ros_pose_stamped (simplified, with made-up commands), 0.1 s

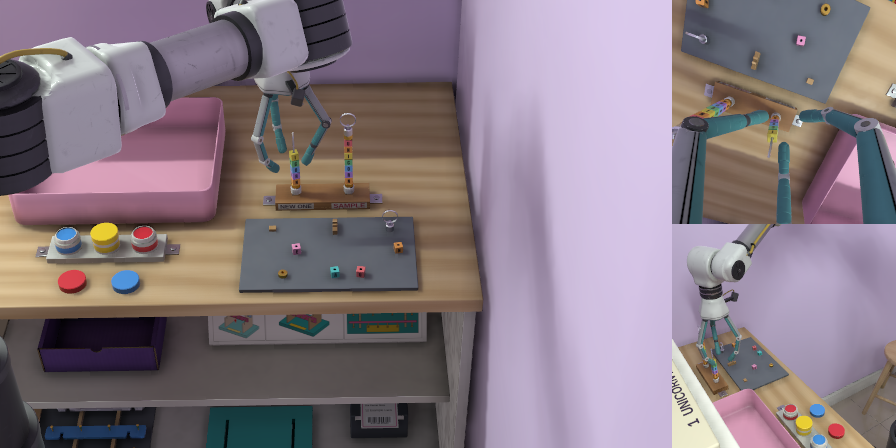R 630 -18 112, 1 0 -100, -48 88 -1, 44, tips 0 -29 199, 25 15 200, -24 14 200. Base. Camera -436 -1002 1231, 58 48 -66, 63 -78 -2
pose: {position: {x: 0.6297, y: -0.0177, z: 0.1115}, orientation: {x: -0.246, y: 0.969, z: -0.003, w: 0.002}}
gripper: {position: 0.0443}
thumb: {thumb_x: 0.0000, thumb_y: -0.0289, thumb_z: 0.1995}
index: {index_x: 0.0247, index_y: 0.0145, index_z: 0.1997}
middle: {middle_x: -0.0244, middle_y: 0.0140, middle_z: 0.1995}
base: {forward: 0.0000, left: 0.0000, turn_left: 0.000}

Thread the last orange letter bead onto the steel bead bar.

pose: {position: {x: 0.5905, y: -0.0633, z: 0.0744}, orientation: {x: -0.191, y: 0.982, z: 0.001, w: -0.001}}
gripper: {position: 0.0445}
thumb: {thumb_x: 0.0000, thumb_y: -0.0284, thumb_z: 0.2002}
index: {index_x: 0.0251, index_y: 0.0147, index_z: 0.1997}
middle: {middle_x: -0.0247, middle_y: 0.0142, middle_z: 0.1996}
base: {forward: 0.0000, left: 0.0001, turn_left: 0.000}
